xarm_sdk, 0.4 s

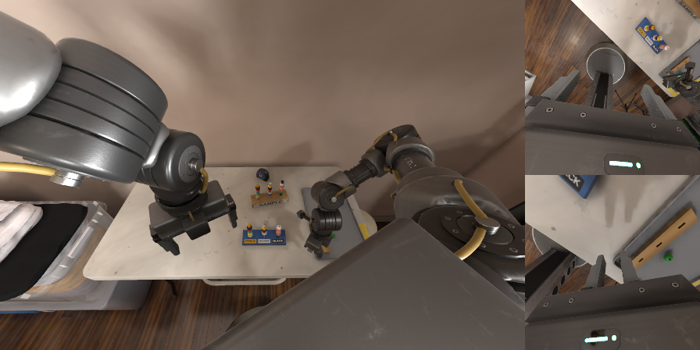R 268 -340 78, 0 0 -100, 45 -89 0, 26. L 317 -10 430, 0 0 -100, 0 -100 0, 110. Base. Camera 120 -38 780, 60 -32 -73, -47 -88 0
right.set_servo_cartesian([268.5, -339.6, 78.0, 180.0, 0.1, 26.5])
right.set_gripper_position(204)
left.set_servo_cartesian([316.8, -10.0, 429.7, 180.0, 0.0, 0.0])
left.set_gripper_position(850)
base.move(0.0, 0.0, 0.0)

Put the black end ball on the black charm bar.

right.set_servo_cartesian([251.8, -355.2, 64.1, 179.9, 0.1, 45.4])
left.set_servo_cartesian([316.8, -10.0, 430.0, 180.0, 0.0, 0.0])
